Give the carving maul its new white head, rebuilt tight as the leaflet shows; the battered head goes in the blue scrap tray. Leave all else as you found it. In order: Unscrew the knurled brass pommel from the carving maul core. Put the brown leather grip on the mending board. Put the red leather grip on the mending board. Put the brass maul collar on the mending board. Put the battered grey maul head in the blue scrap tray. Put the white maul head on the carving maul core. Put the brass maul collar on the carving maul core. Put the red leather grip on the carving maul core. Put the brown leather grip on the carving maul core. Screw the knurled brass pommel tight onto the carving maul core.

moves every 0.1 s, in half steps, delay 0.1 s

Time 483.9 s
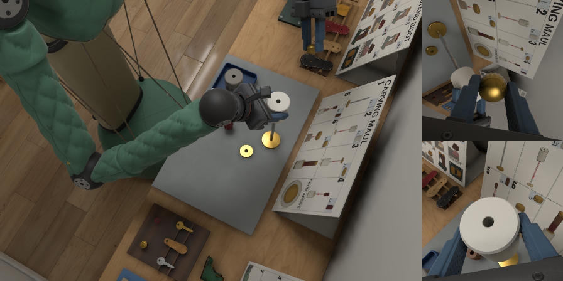C568 R523738371571564531541500409059e382776341 L544717399506571429556439444031e527722555

hold
hold
R497518499
R497542499e481510516
R497568499e469516524
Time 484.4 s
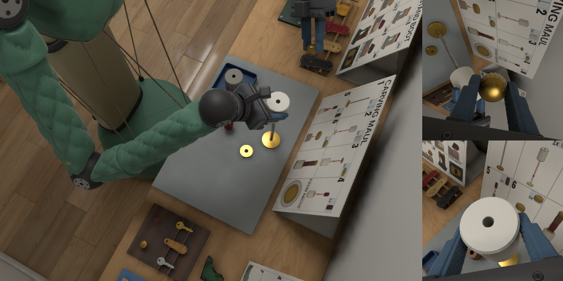C568 R523739371571564531541500409059e381776342 L544717399506571429556439444031e527722555

R497580499e463516525
R497588499e461514521
R496590500e463512520
R496588500502500499500e468512520
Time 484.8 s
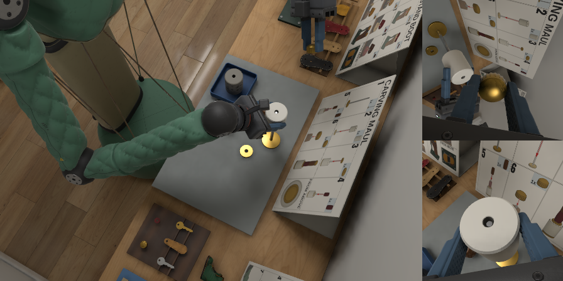C568 R523756371571564531541500409059e372779347 L544717399506571429556439444031e527722555

R497588499e472510520
R497580499e479508517
R497572499e485506514
R496558500e490504512
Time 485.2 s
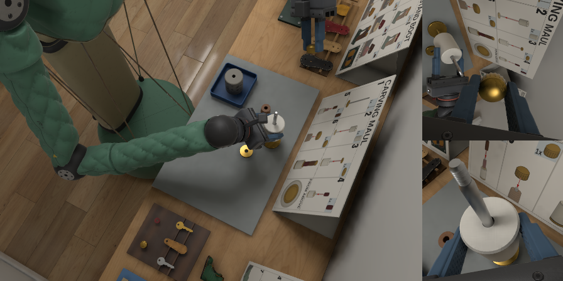C568 R523775371571563532541500409059e365781351 L544717399506571429556439444031e527722554

R497542499e495502509
R496528500e501502506
R496516500e504502503
R497504499e509500500
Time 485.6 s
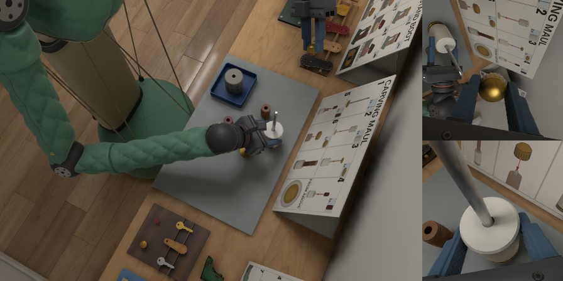C568 R523786371571563532541500409059e362782353 L544717399506571429556439444031e527722554

hold
R497496499
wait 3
R497498499500500500515
hold
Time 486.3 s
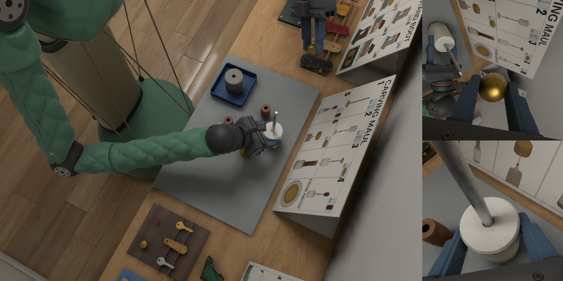C568 R523787371571563532541500409059e361782353 L544717399506571429556439444031e527722554

hold
hold
hold
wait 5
R486480494
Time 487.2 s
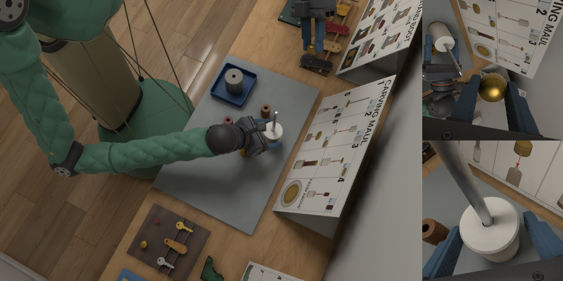C568 R523787371571563532541500409074e361782353 L544717399506571429556439444031e527722554

R470462488
R454446480
R445448474500502500494
R436484469500506500500
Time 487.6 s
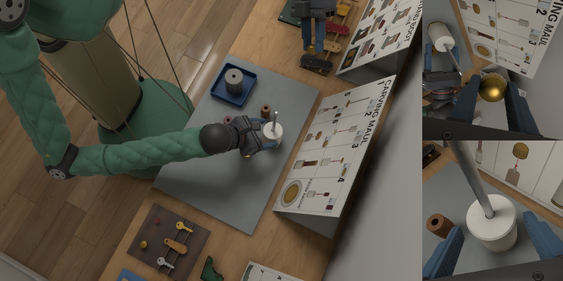C568 R518780369571563532541500409074e357781350 L544717399506571429556439444031e527722554

R437530471499508498490e432498511
R442550473499510498500
R452550479500508500500
R466536486500506500500
